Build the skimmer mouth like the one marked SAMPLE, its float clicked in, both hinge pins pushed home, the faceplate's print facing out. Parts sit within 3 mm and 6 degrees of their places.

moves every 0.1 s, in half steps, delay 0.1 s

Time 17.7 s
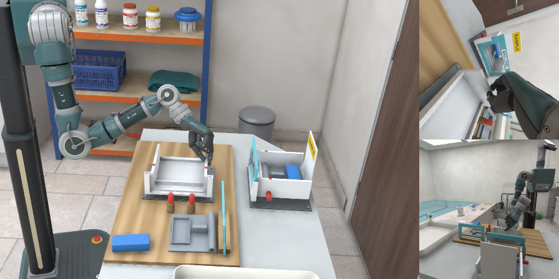C530 R499690547501581441600499500000t517557614i514574628m506545563r490543556l478541551e401681555

R481500501
R477500502
R477500502
R477500502
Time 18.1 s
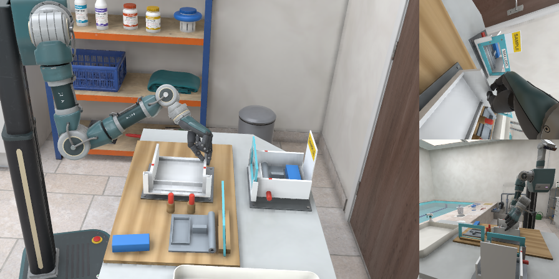C530 R498690547501581441600499500000t517558614i514574628m506545563r490543556l478541551e400681555

Rt503512491
hold
hold
Rt503513491
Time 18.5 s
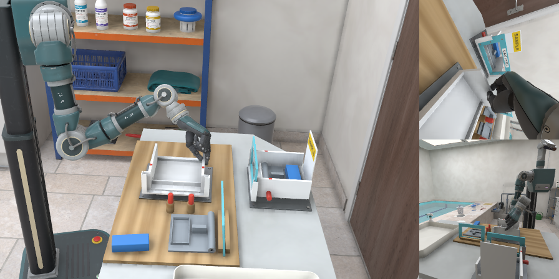C530 R496690547501581441600499500000t517558614i514574628m506545563r490543556l478541551e399681555

hold
R498500499
R509500496
R520500495t503515489i513439467
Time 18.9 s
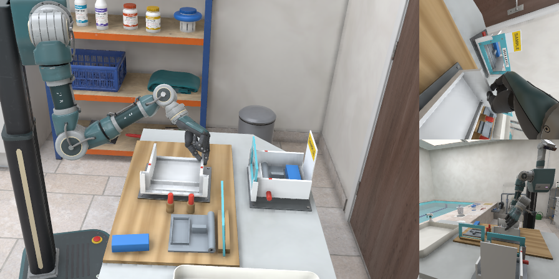C530 R496690547500581441600500500000t517556615i514572628m506545563r490543556l478541551e399681555

R524502494t503519487i512441468
R520502495t504523484i512445470
Rt503523485i511448471
hold
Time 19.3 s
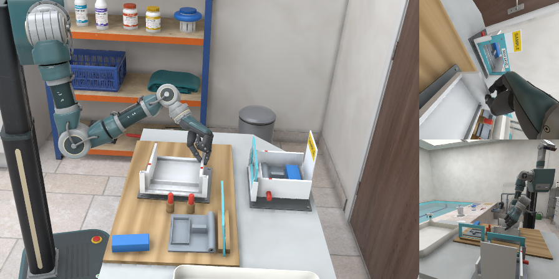C530 R498689547500581441600500500000t517549618i515564627m506545562r490543556l478541551e402680555

hold
Rt503521488i509458480
Rt501509496i503483495
Rt500499500i500501500
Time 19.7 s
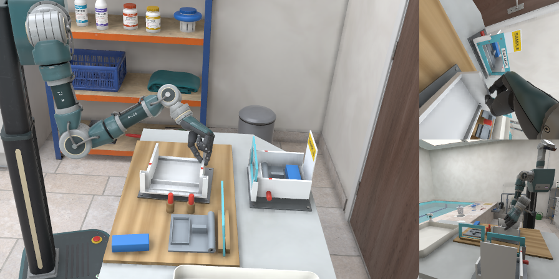C530 R499689546500581441600500500000t517548618i515563627m506545562r490543556l478541551e403680555

Ri500502500
Rt500500499i499503500
Rt500500499i499503499
Rt500496501i499506499m500500502r500499501l500499501
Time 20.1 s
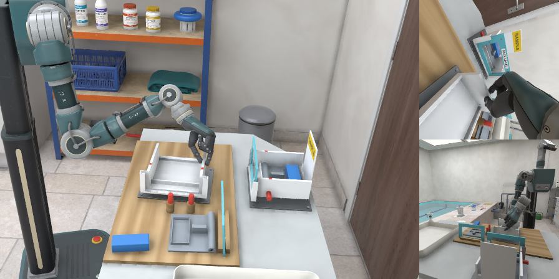C530 R500690546500581441600500499000t516543619i515565627m506545563r490543556l478541551e403680555

Rt500486504i500505499r500500503l500499504
Rt499481505i500502499m500499507r500499504l500499503
Rt499486504i500499499m500499504r500497504l501499506
Rt499495502m500499507r500497504
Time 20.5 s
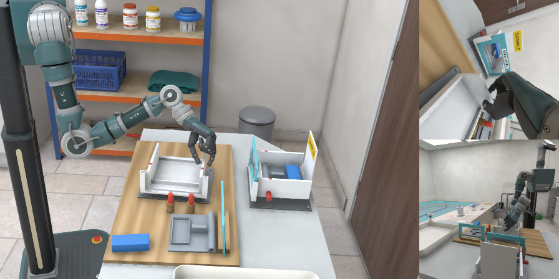C530 R500690546499581441600500499014t516528623i515570626m506544567r490542560l478540554e403680555

R498496501t500498501i501501500m500500505r500498504l501499504
R502494501m500500505r500500502
R502492501i500501500r500500502
R502490501t500499500
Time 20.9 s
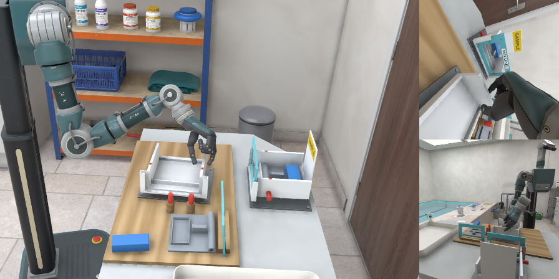C530 R501689546499581441600500499018t515524625i515570626m507543573r490539564l479539559e404680555

R499480498500502500500r500500502
R496468493500506500500t500498500i500501500r500501501
R486462475502516501500t500493500i500506500r500501501
R477462456502526499500t500488500i500512500
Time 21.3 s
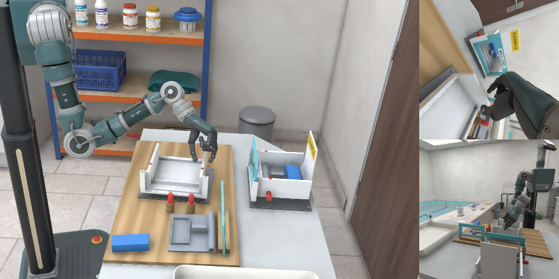C530 R501686545498581441600501498019t515523624i515571626m507543574r490540565l479539559e406680555

R463470431502540499500t500489500i500511500
R452480412504550499500
R445496399504556499500
R445508395505560497500
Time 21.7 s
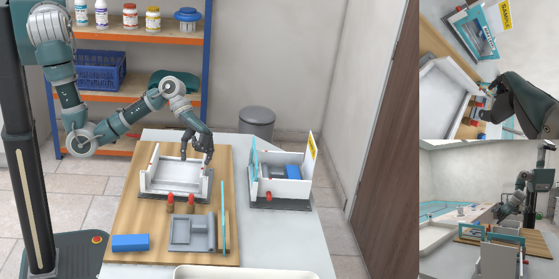C530 R492680529481583448594500467037t515511625i515583626m507543574r490540566l479539559e408679555

R443518394505560497500
R443522394505560497500e501496482
R441526392502560499500e503494476
R441528392501560496500
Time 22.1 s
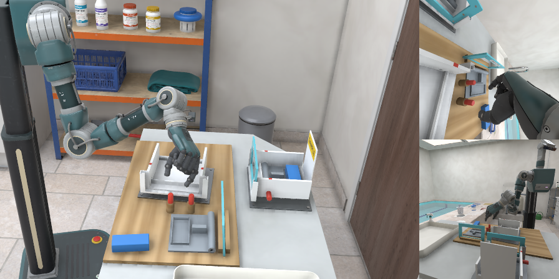C530 R482683510465585461576501435037t515511625i515583626m507543574r490540566l479539559e408679553

R441528394501560496500
R443526394501560496500
R447528402501556496500
R452530414501548496500
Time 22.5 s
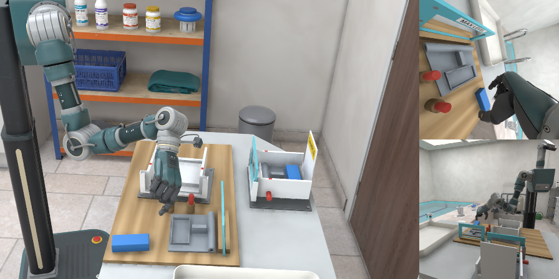C530 R468690486454587483536501407038t515511625i515583626m507543574r490540566l479539559e411676547

R462532435501536496500
R475530457499524498500
R487526480498512499500
R493518494
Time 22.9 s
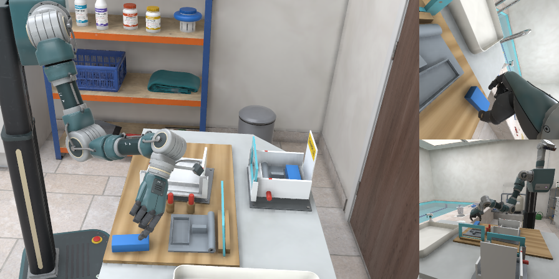C530 R462696474453588494514501401038t515511625i515583626m507543574r490540566l479539559e413675544

R498508501
hold
hold
hold
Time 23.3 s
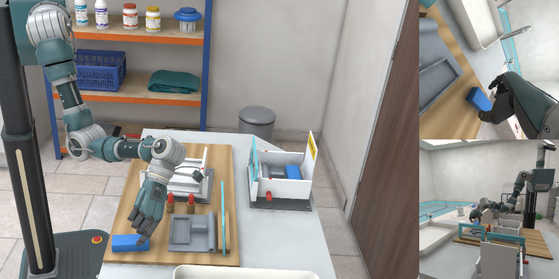C530 R461698473453588494512500401038t515511625i515583626m507543574r490540566l479539559e413675544

R498504501
R496512501t500503500i500498500
R494522500498500499500t500505500
R496526501t500509499i500493499m500500498r500500498l500500499
R496524501t500504500i500496500m499500500r499500500l500500501
